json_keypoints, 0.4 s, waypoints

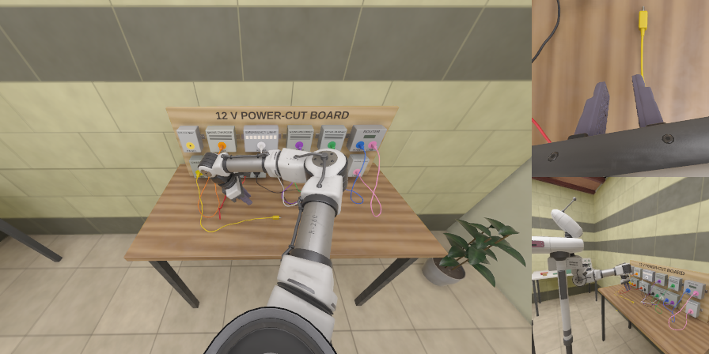R 744 104 906, 16 -47 -87, -96 -29 -1, 27. Base. Camera 254 5 1443, 76 4 -65, 6 -100 0
{"arm": {"points": [725.0, 161.1, 1009.7, 766.3, 111.1, 906.0, 721.1, 97.3, 905.4]}, "base": [0.0, 0.0, 0.000]}

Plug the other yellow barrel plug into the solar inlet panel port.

{"arm": {"points": [724.7, 68.5, 973.9, 752.5, 11.1, 869.5, 705.2, 8.3, 869.2]}}
